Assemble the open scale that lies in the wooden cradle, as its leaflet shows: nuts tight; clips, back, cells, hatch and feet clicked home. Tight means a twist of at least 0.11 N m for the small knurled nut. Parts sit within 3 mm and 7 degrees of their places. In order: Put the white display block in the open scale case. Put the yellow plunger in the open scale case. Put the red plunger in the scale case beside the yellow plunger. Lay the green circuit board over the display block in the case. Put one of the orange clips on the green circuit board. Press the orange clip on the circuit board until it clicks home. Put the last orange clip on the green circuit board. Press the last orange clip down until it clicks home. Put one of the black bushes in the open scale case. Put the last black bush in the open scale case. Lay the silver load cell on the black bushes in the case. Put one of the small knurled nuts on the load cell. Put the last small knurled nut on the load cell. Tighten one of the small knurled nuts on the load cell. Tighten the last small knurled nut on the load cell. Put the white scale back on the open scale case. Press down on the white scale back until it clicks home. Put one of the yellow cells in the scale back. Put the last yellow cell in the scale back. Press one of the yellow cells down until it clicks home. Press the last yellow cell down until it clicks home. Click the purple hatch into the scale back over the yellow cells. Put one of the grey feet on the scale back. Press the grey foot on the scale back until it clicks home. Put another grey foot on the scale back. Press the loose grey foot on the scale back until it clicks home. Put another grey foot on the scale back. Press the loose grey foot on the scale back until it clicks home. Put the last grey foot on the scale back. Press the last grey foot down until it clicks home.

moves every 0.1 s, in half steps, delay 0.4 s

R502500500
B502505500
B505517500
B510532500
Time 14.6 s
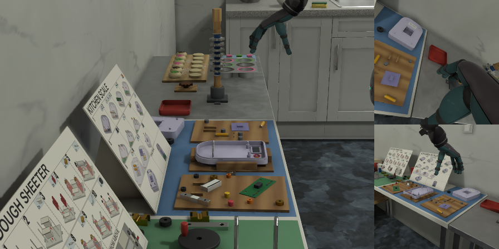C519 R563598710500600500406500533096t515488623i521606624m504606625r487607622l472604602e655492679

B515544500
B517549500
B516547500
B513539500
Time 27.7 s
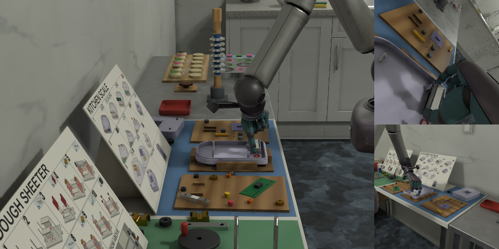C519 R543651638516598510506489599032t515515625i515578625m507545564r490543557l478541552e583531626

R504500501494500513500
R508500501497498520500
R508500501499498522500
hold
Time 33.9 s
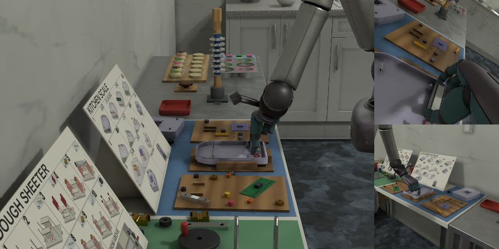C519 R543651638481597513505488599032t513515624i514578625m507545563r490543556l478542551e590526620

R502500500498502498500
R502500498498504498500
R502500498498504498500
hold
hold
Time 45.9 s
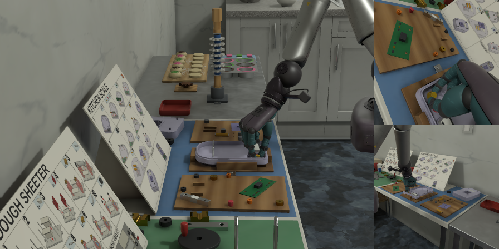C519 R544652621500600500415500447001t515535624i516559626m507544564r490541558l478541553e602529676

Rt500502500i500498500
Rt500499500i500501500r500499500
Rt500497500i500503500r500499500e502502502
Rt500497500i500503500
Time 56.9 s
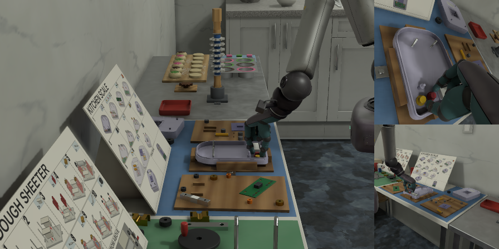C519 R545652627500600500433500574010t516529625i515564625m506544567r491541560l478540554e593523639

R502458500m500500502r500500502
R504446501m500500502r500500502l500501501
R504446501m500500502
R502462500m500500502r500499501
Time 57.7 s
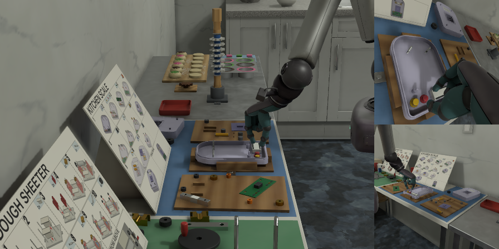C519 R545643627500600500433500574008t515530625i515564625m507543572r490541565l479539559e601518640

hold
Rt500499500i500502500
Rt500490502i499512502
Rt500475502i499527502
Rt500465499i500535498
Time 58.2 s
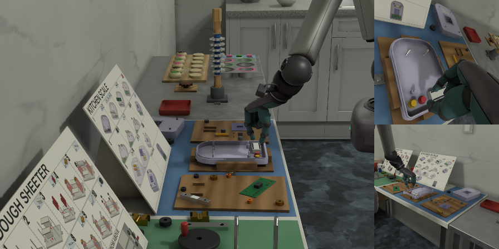C519 R545642627500600500433500574008t515530625i515563625m507543574r490540566l479539559e604517640

Rt500469497i501528496
Rt500481496
hold
hold
Rt500499500
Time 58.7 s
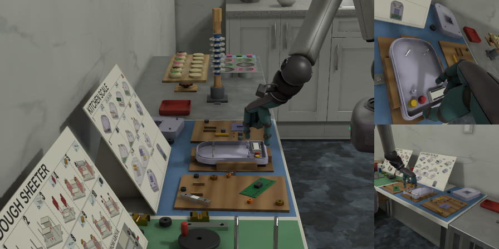C519 R545642627500600500433500574045t515507627i514590627m507543574r490540566l479539559e604517640

R503498496t500515501i500489501
R502498490t500517499
R501498482500498500500t500514497i499486497
R500500474500496500500t500509492i499487488
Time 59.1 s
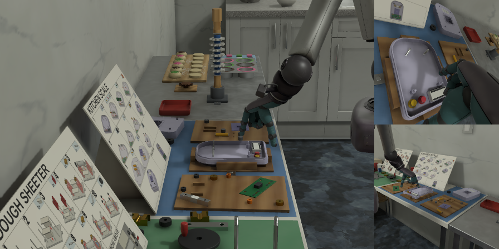C519 R545642627500600500433500574071t515489623i515605624m507543574r490540566l479539559e604517640

R499500465500494500500t501511485i501486483
R496498459498492500500t501510486i502489487
R496498451498492500500t501511491i502490494
R496498447500492500500t501510497i501490499
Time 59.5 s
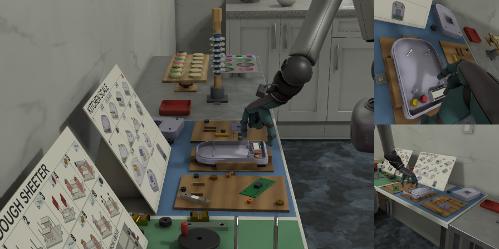C519 R545642625500600500433500574048t515505622i515592624m507543574r490540566l479539559e603517640

R497500441500490500500t500505499i500495500
R498498439500490502500i500495500
R498498439500490502500e476512486
R498498439500490500500t501500500
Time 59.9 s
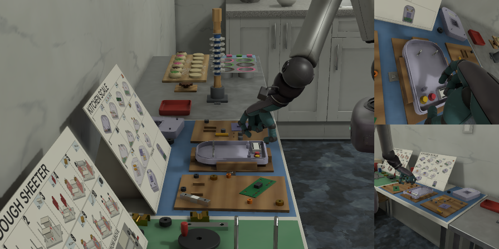C519 R544641619500600500430500571026t516518607i517575608m507543574r490540566l479539559e601518638

R496500439498490500500t501503500
R498500437498490500500t501504500
R498502437500490500500t500501499i500498499
R498506439500490500500t500505498i501493497m500500498r500500498l500500499
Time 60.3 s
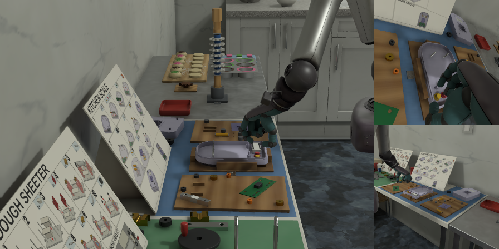C519 R543642608500600500426500567017t516523606i517567608m507543574r490540566l479539559e598520635

R497514443500492500500t500502499i500498499m499500500r500500499l500499500
R496518447500492500500t501507499i501496499m500500498r500500498l500500499
R497524453t500499501i499504502m500500502r500500501l500500501
R498530461498494500500
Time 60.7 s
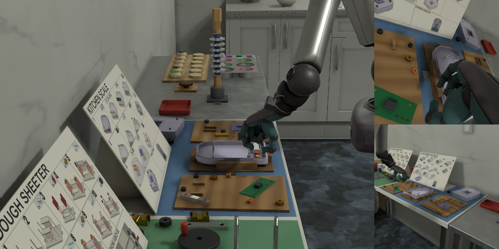C519 R542642598500600500422500563014t517526606i517566607m507543574r490540566l479539559e594522632

R500534472
R501538478500496502500
R502538486e469530481
R501536492500498502500e470526485
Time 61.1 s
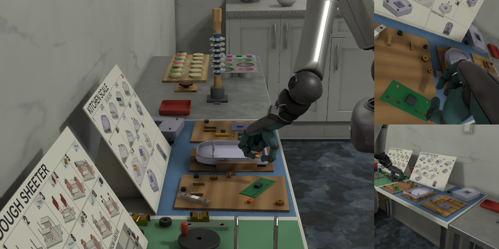C519 R541645588501600500420500559007t518531605i518562606m506543572r490540565l478539559e588526627

R501530496
R502522500
R502514500
hold
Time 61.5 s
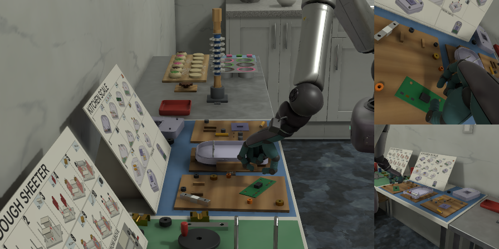C519 R541651584500600500418500558012t517528606i517566608m506543574r490540566l478539560e583530623

hold
hold
hold
R502510500
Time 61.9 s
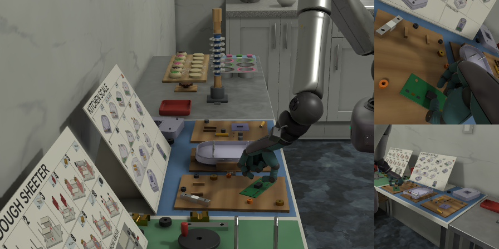C519 R541655584500600500418500557012t517528606i517566608m506543575r490540566l478539560e580533621

R502520500
R502524500
R502518502
R502510502
R502504502500498500500
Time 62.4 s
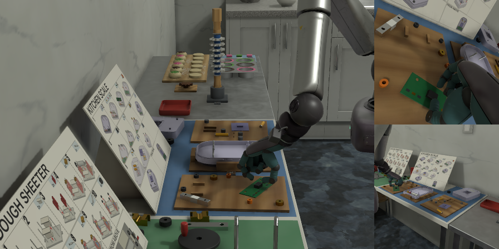C519 R541656583500600500418500557012t517528606i517566608m506543575r490540566l478539560e580534621

Ri500501500
R502500500
hold
Ri500501501
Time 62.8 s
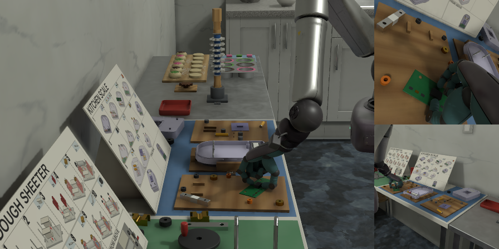C519 R541660584500600500418500557012t517528606i517566607m506543575r490540566l478539560e578536620

Rt500505500i500496501
hold
Ri500496500
Rt500497500i500495500
Rt500497500
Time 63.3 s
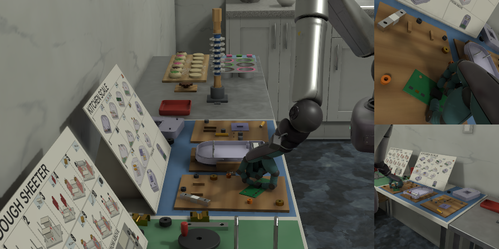C519 R541660583500600500418500557012t517528606i518566607m506543575r490540566l478539560e578536620

Ri500496500
Ri500496501
Ri500496501
Ri500496501
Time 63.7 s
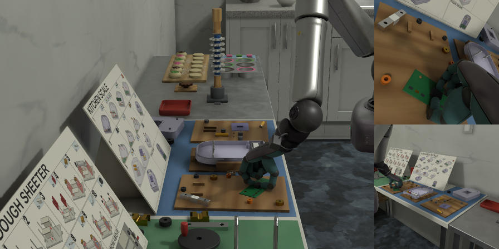C519 R541660583500600500418500557007t517530606i518560607m506543574r490540566l478539560e578536620

Ri500496500
Rt500503499i500499499m500500499
Rt500505498i500498498m500500497r500500497l501500497
hold
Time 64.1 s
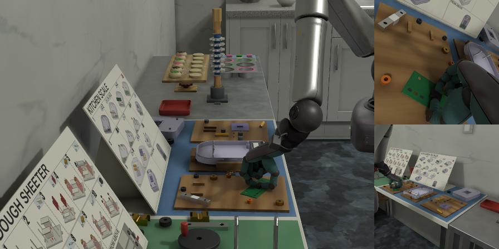C519 R541660583500600500418500557006t517528606i519555608m506543574r490540566l478539560e578536620

Rm500500497r500500497
R502498500t500502499m500500497r500500497l501501498
R502494500m500500497l501501498
R502480502m500500497r500500497l500500498
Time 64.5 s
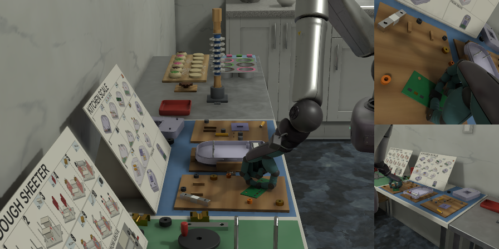C519 R541660583500600500418500557004t517530606i519555607m507543573r490540564l479539558e578536620

R503460507i501496498m500500497l500500498
R503444521500494500500
R505436543500488500500m500501497r500501498l500501498
R504442574500476500500
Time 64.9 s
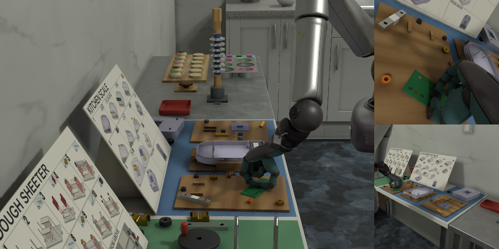C519 R541659583500600500418500557004t517531606i519556608m507543569r490540561l479540555e578536620

R504456604500468500500e575442579
R506474627500460500500r500502499e576448581
R507488637500458500500e575456575
R509496637500456500500e573464564
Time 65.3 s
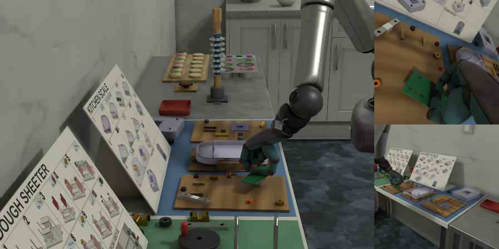C519 R541651588500600500415500553004t517531606i519556608m507544565r490540558l479540553e584530624

R511500637500456500500e565474561
R512504627500460500500e551484563
R513508611500466498500e532494566
R511514583500474498500e512506563
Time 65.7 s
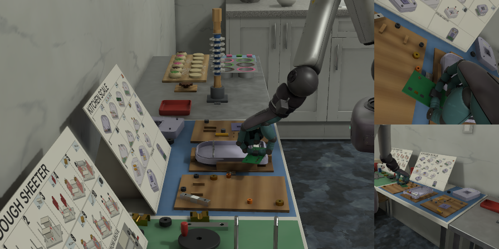C519 R541646608500600500406500533004t517531606i519556608m507544564r490542557l479541552e596521637

R506518552
R504518525500492500500
hold
R501504504
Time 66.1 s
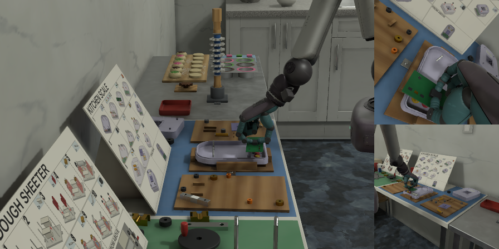C519 R542647628500600500401501511004t517531606i519556608m507544564r490542557l479541552e605517648

hold
hold
hold
R500500500500498502500
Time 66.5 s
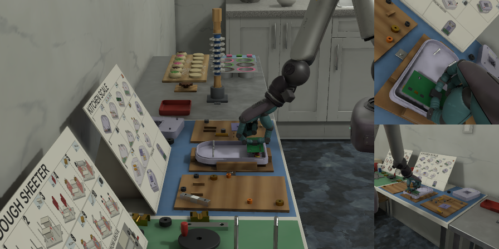C519 R543650633501600500400501506004t517531606i519556608m507544564r490542557l479541552e604519655

R498500502499498504500
R498500502499498504500
hold
R500502500
R502506500
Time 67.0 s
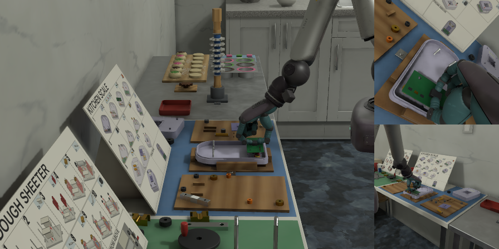C519 R543650633500600500400500505004t517531606i519556608m507544564r490542557l479541552e604519655

R502510500
R502512500
R502512500
R502508500
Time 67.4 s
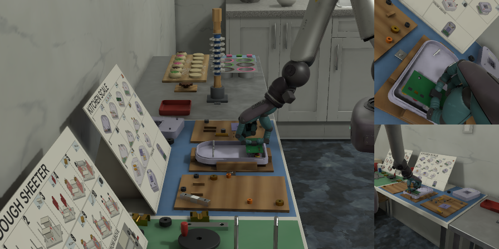C519 R542651633499600500400499505004t517531606i519556608m507544564r490542557l479541552e603520657

R502506500
hold
hold
hold
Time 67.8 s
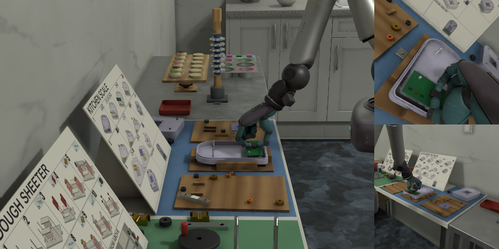C519 R542653633499600500400499505004t517531606i519556608m507544564r490542557l479541552e601522659

hold
hold
R502500500
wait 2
Rt500500499i500498499
Rt500501500i500499500
Rt500498500i500502500
Rt500496500i500505500
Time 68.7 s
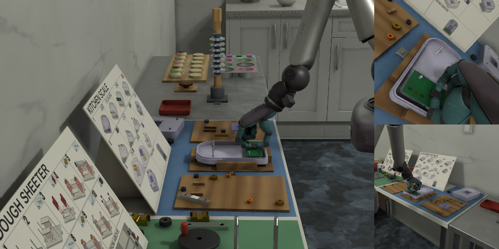C519 R542653633499600499400499505005t518530606i519556608m507544564r490542557l479541552e600522660

Rt500493501i499510500m500499502r500500502l500500502
Rt499495500i498510500m500499505l501498503
Ri498508500m500499507r500497504l500499505
Rm500500506r500497504
R502498500t500503499i500498499m500500505r500499506l500500504
R502496500t501509497i502490497m499500500r500501502l501500501
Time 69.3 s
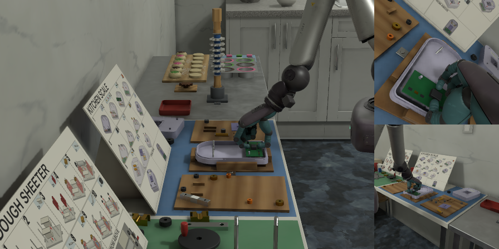C519 R542653633499600499400499505013t517526607i518563608m507544566r490542558l478540553e600522660

R502488500t502515495i503485494m500500497r500501498l501501498
R502476500t501514495i502487494l501500497
R502468490t500496503i498507504m500500502r499500502l500500502
R498466471i498509504m500500502l500500502
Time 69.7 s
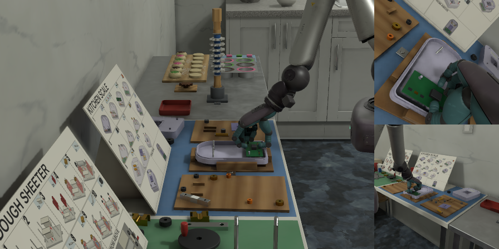C519 R542653633499600499400499505014t517526606i517567607m507543573r491540564l478539559e600522660

R495472442500502500500t500494502i498510504m500500502r500500502l500500502
R490480409500504500500t500498501i500503501m500500502r500500502l500499501
R486488384500506500500i500499500e476500423
R485494368500508500500t500501499i500498499r500500501
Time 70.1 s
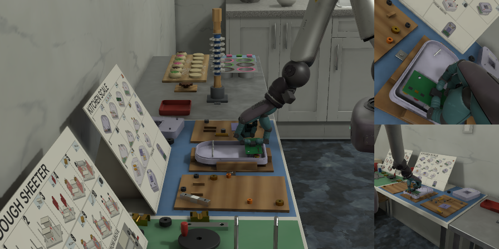C519 R542650632499600500400499505006t517531605i518561606m506543572r490540564l479539558e603520657

R486498362500508498500
R486498358500508498500
R488500358500508498500
R488500358
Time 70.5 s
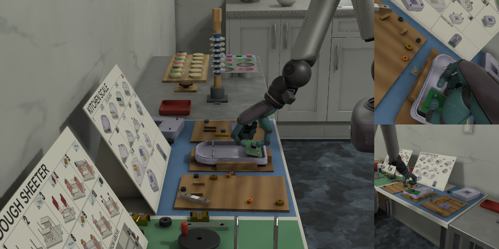C519 R540647617499600500400499507012t517528607i517567608m506543574r490540566l479539560e603518647

R488502360500506500500
R486504360500508500500
R488516371
R491532389498506500500
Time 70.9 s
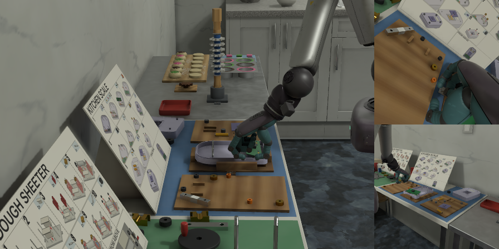C519 R537647593500600500401500512011t517528606i517566608m506543574r490540566l479539560e595522636

R495544420498504500500
R497548455
R499538482
R501524496
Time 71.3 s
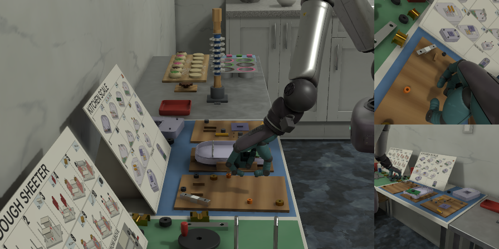C519 R534648571500600500401500516011t517528606i517566608m506543574r490540566l479539560e585529625

Re488512498
R502502500500500500500
hold
hold
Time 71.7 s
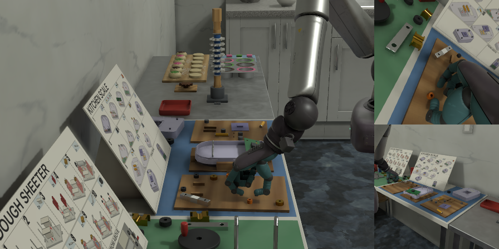C519 R533656563501600500401501517011t517528606i517566608m506543574r490540566l479539560e578536616

R502508500
R504516501500500502500
R504520501
R504518501
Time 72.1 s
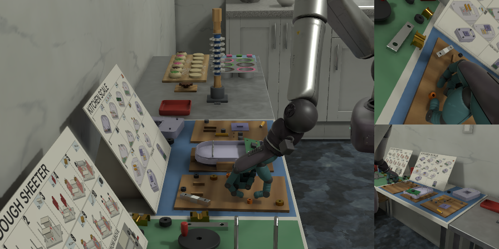C519 R533657562501600500401501517011t517528606i517566608m506543574r490540566l479539560e577538616

hold
R502504502
hold
hold
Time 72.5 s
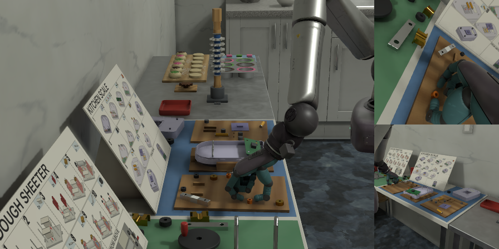C519 R533659562500600500401500517011t517528606i517566608m506543574r490540566l479539560e576539615

Rt500504500i500495500
hold
R502500500
Rt500502500i500496500
Ri500496500
Rt500502500i500496500
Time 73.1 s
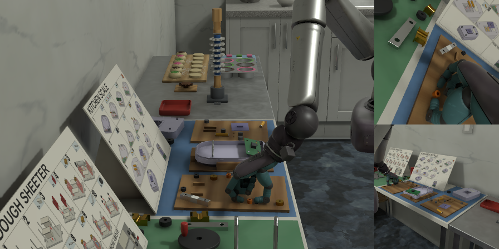C519 R533660562500600500401500517010t517529606i518565607m506543574r490540566l479539560e576540615

Rt500503500i500496500
Rt500499500i500500501
Rt500501499i500498499m500501499r500500499l500501499
Rt501502498i501497498m500500497r500500497l501500497
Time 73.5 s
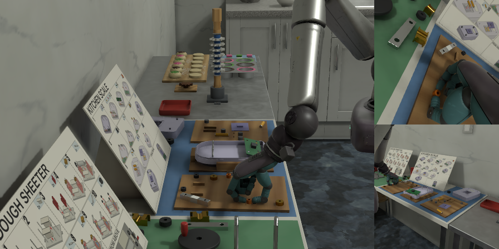C519 R533660562500600500401500517003t517533606i518559607m506543574r490540566l479539560e576540615

Rm500500497l501500497
Rt500503499m500500497r500500497l501500497
R502496502m500500497r500500497l501500497
R502492502m500500497r500500497
